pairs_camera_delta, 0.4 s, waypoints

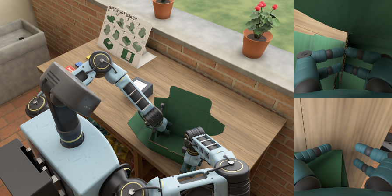R 203 317 1164, 7 75 66, -56 57 -59, 42, tips 19 -29 113, 19 29 114, -19 29 113, -19 -30 114. L 67 144 1294, 18 31 93, 92 27 -27, 0, tips 19 10 105, 19 -4 104, -19 -7 105, -19 6 105. Base. Camera 1045, 0 -72 -69

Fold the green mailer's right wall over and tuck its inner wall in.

R: position x=+4 y=+23 z=+6 rotation rx=-0.3 ry=+0.5 rz=+0.6 grip=+1 thumb thumb_x=+0 thumb_y=-1 thumb_z=+0 index index_x=+0 index_y=+0 index_z=+0 middle middle_x=+0 middle_y=+1 middle_z=+1 ring ring_x=+0 ring_y=+2 ring_z=-1 | L: position x=-1 y=+0 z=+5 rotation rx=+0.0 ry=-0.6 rz=-0.3 grip=+1 thumb thumb_x=+0 thumb_y=-6 thumb_z=-3 index index_x=+0 index_y=+5 index_z=-4 middle middle_x=+0 middle_y=+11 middle_z=-9 ring ring_x=+0 ring_y=-9 ring_z=-7 | base forward=+0 left=+0 turn_left=+0.0
